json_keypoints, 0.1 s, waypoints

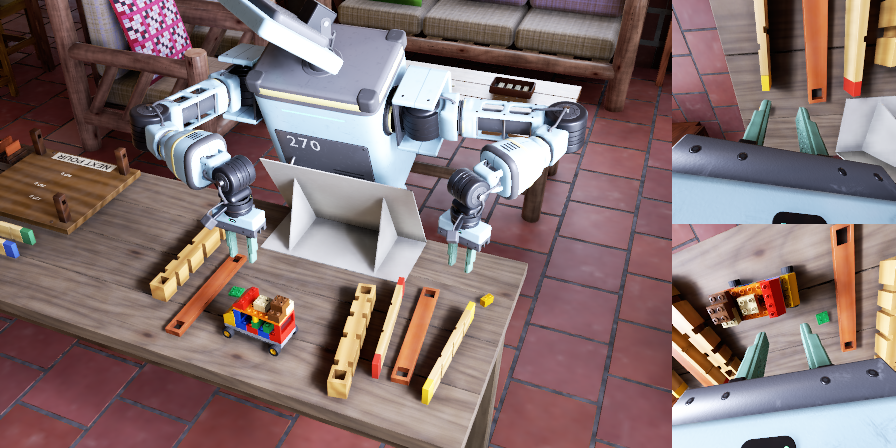R 495 -25 211, 2 1 -100, -7 -100 -1, 42. L 284 430 164, 0 -1 -100, -29 -96 1, 34. Base. Camera 1618 722 1244, -74 -34 -58, -40 92 -2
{"right": {"points": [492.2, -26.7, 331.3, 497.0, 5.3, 211.7, 492.6, -56.1, 210.9]}, "left": {"points": [284.1, 431.2, 283.9, 276.6, 404.6, 164.1, 292.2, 455.8, 163.8]}, "base": [0.0, 0.0, 0.000]}

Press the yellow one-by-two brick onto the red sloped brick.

{"right": {"points": [458.5, -122.1, 359.9, 462.7, -90.0, 240.3, 458.3, -151.4, 239.5]}, "left": {"points": [234.5, 479.3, 208.0, 224.0, 453.4, 88.2, 246.1, 503.2, 87.9]}, "base": [-0.2, 0.1, 0.000]}
